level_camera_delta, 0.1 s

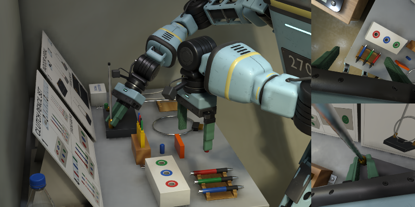R -142 740 1513, -54 72 -43, -63 0 78, 17. L 94 584 1118, 0 100 0, -45 0 89, 110. Base. Camera 795, 0 41 91, 100 0 0

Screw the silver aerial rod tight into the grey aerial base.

R500501500501517501483 L500500500 B500500500
